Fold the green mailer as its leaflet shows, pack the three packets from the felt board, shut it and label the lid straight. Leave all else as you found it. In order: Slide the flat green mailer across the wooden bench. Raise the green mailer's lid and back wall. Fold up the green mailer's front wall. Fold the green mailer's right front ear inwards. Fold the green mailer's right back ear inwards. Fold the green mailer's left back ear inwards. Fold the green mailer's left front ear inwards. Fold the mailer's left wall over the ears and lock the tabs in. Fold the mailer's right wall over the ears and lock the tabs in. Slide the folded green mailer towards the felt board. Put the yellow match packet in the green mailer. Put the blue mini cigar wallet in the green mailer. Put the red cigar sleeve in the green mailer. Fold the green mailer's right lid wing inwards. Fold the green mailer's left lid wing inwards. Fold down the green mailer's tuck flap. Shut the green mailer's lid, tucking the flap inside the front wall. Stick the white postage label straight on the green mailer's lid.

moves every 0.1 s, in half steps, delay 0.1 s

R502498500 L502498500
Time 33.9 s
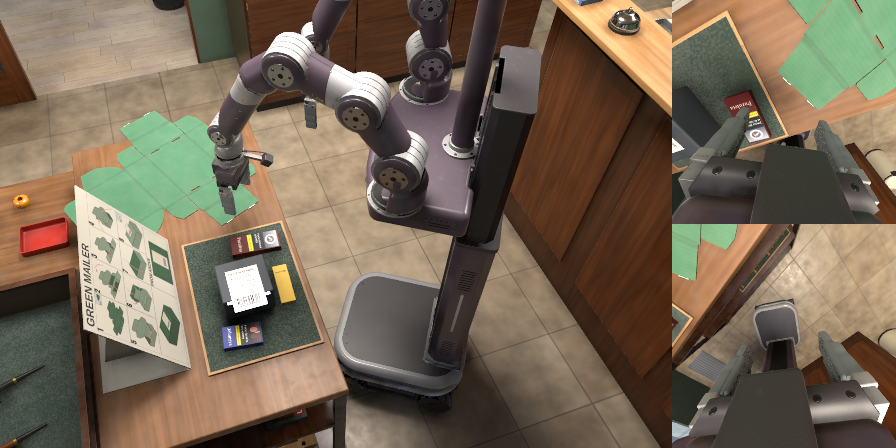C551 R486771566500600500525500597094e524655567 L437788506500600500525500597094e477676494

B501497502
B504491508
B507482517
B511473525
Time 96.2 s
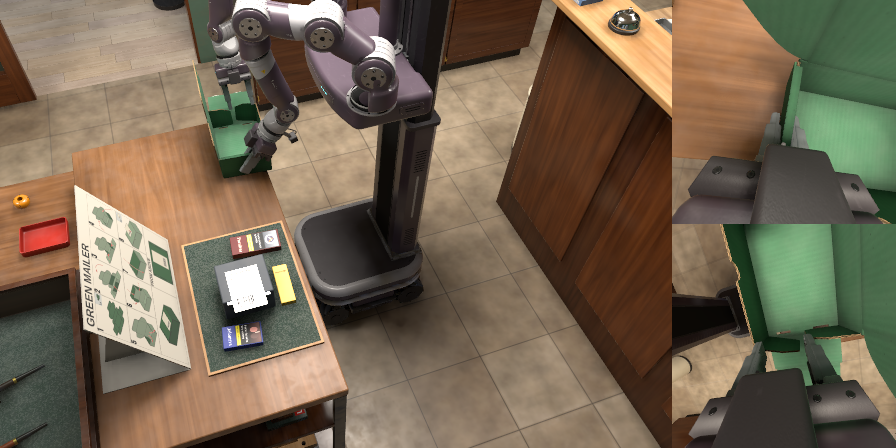C551 R427795606515596475402510481047e435672627 L433809551444581483470500595013e452694563

R497484540478552471481
R504496538476554468500
R512504537474552466489
R524512538472550464500 L502494498
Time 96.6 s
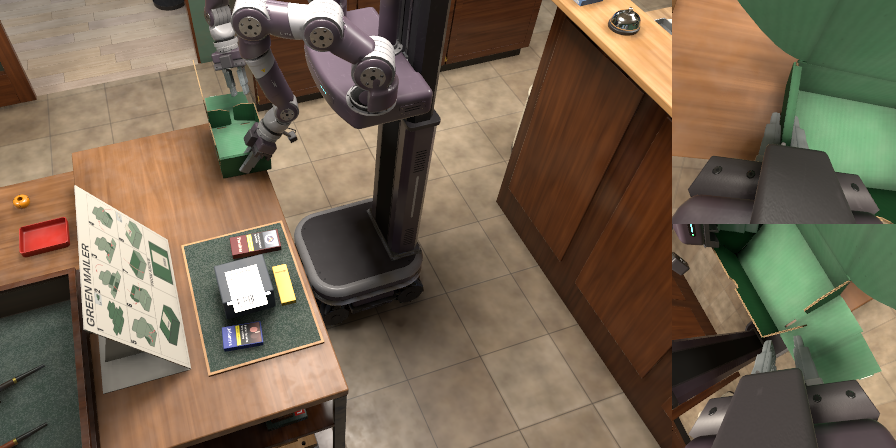C551 R427793614522585452406532514017e428676644 L433809551444581482470500595013e452695563

R533518540470550464495 L502492498
R536520538470550466500 L506494502
R536520538470550466497 L512496505
R536520538470550464500 L516498503
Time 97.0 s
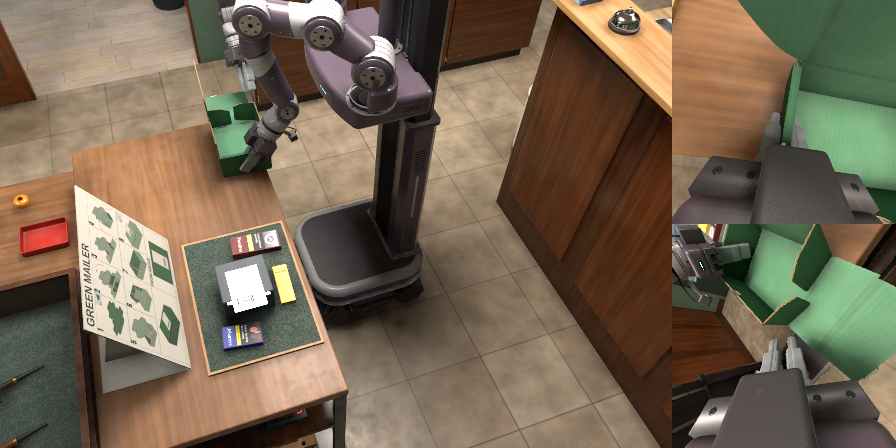C551 R434797623519566427429560535009e422690667 L434808552444581482470500595013e452694563

R534520538468550464500 L516498503
R526522536468546464500 L516498503
R518524537466542464491 L514500503
R510526537465538460500 L510504501
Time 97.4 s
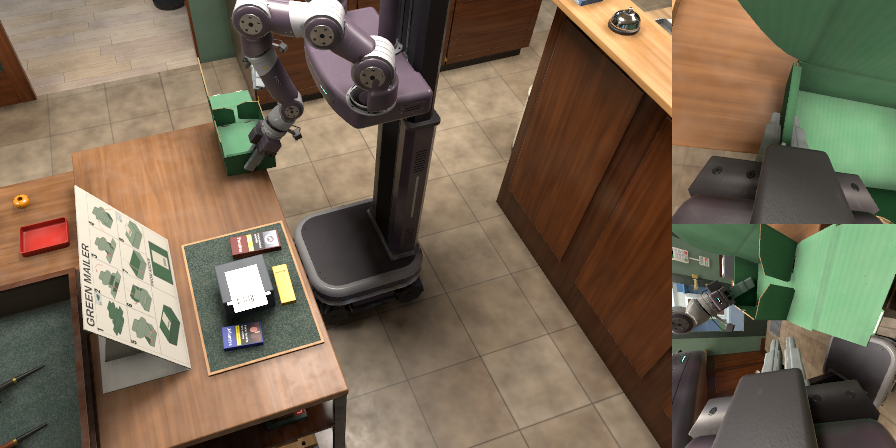C551 R439802632505542409462585537000e427710692 L437808553444581482470500595013e452694565

R502528536461536459500 L506506498
R496528536459534459500 L502504498
R496526534460530461500
R499516520475518476500
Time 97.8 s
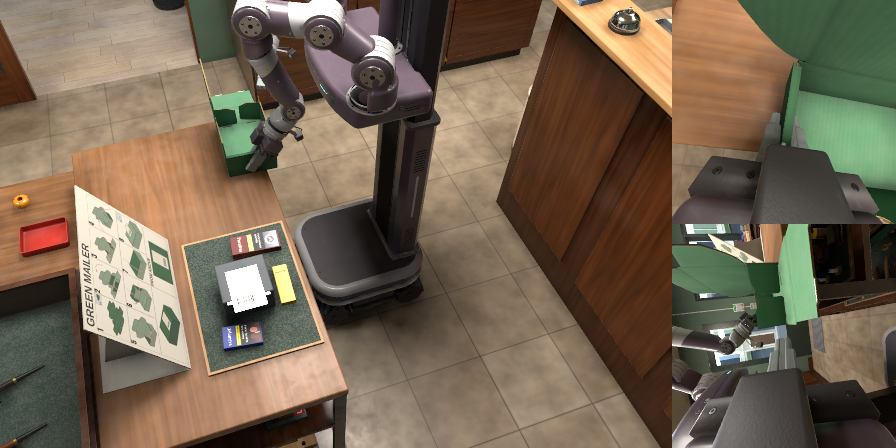C551 R439808640489513401497599513000e438733707 L437809553444581483470500595013e452696564

R502506504493506492500
hold
hold
hold
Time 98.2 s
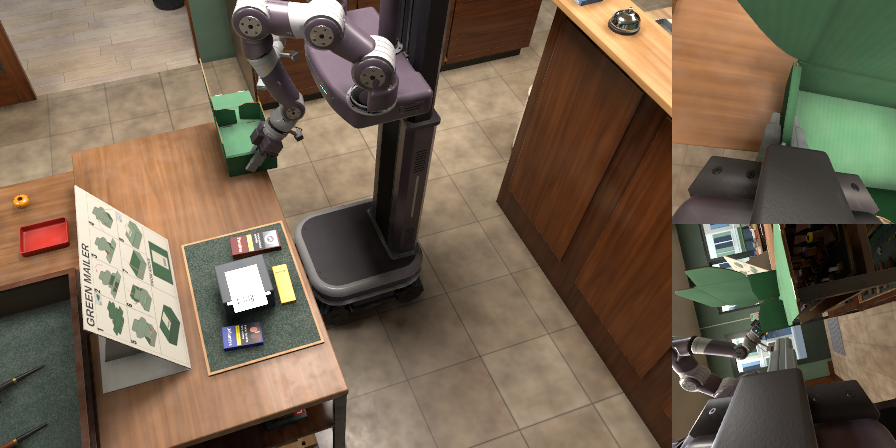C551 R439809641487510401502599510000e439736708 L437809553444581482470500595013e452696564

hold
L504498498
L504498496
hold
hold
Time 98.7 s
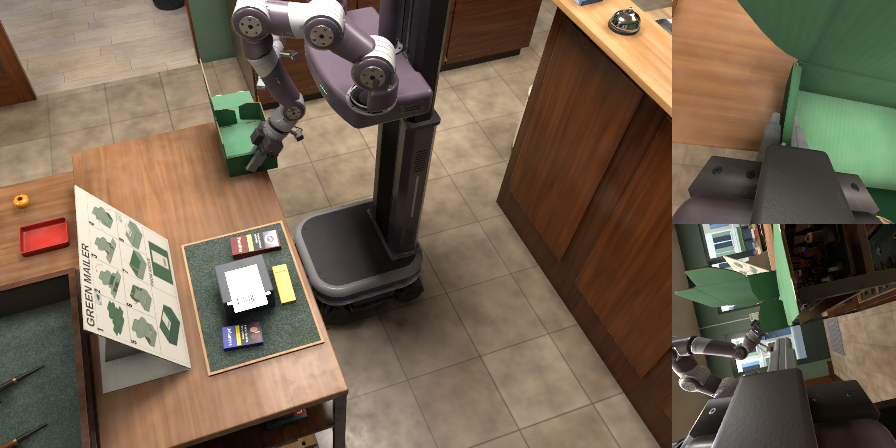C551 R439809641487510401502599510000e439736708 L437808552444581482470500595013e452696564

hold
R498528496
R492554493
R485556489
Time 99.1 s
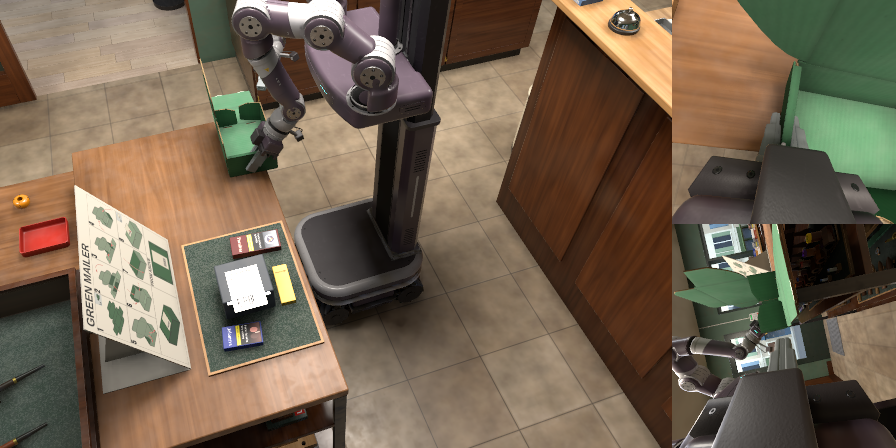C551 R438813641487510401501599510000e439741706 L437808552444581482470500595013e452696564

R475542484
R461522477
R453504477
R469484486502504500500
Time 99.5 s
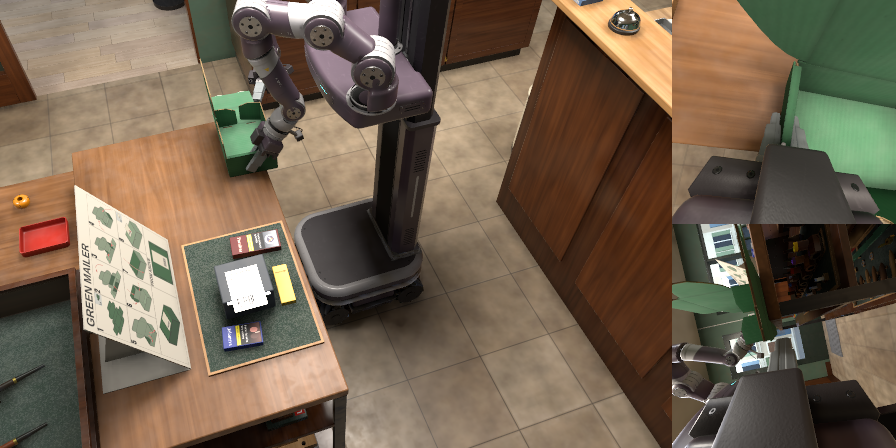C551 R431821637488510401502600510000e433747698 L437808552444581482470500595013e452696564

R488468495
R500456502
R502448502
R500436494506500500500
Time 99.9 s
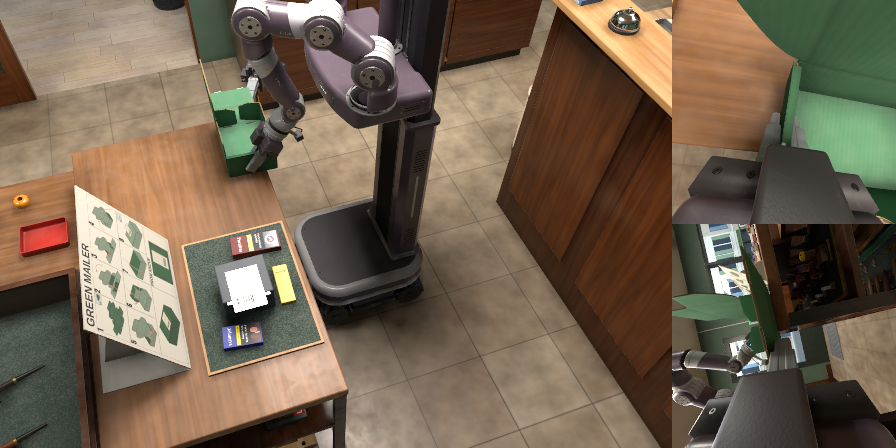C551 R428814636486511402502599511000e431738699 L437808553444581482470500595013e452696564

R499426484510500499500
R498426472516502497500
R499434458520504497525
R502444444524508496500
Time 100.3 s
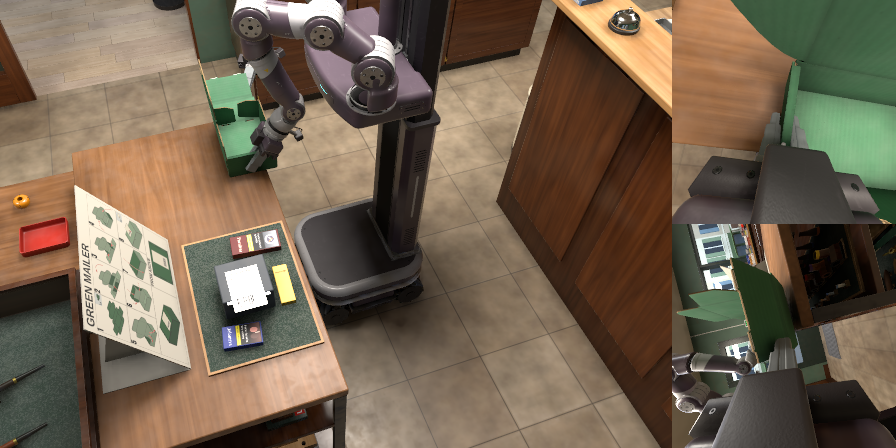C551 R427800632485521404503598521000e427717694 L437808552444581483469498595013e452695564

R504454434526512496540 L504500500496504500500
R509468422522514495540
R513484421514516495530
R511494449508510499500
